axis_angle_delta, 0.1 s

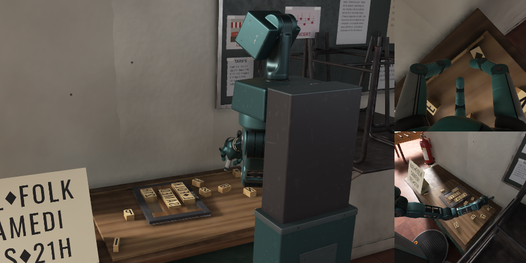R 724 -287 83, 58 -14 -80, -79 -32 -52, 43, tips 0 -30 153, 26 15 153, -26 15 153. Base. Camera -847 669 765, 86 -43 -28, -45 -89 1

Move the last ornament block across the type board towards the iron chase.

position: 0.4 -3.4 -0.5; rotation: 0.59 -0.16 -0.79 19.8; gripper: 4.3; index: 0.0 0.1 0.0; middle: 0.0 0.0 0.0
base: 0.0 0.0 0.0
